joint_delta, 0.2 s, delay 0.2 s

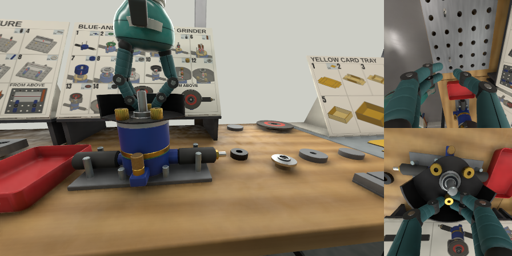R joints 120 38 -71 100 94 -90 -9, 457 44 122, 9 7 -99, -15 99 6, 8, tips 0 -14 145, 12 12 147, -12 10 147. L joints 115 118 -74 113 -69 99 14, 372 453 195, 0 0 -100, 98 -17 0, 19, tips 0 19 145, 12 -18 146, -12 -18 147. Torso joints 394. Base. Head -6 16. Camera 190 -10 147, 96 -10 -27, -11 -99 0

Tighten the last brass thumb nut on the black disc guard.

R502499492501499503567492t500528485i500480490m500479489 L499500499500499498500501t500501500i500499500m500500500 B500500500
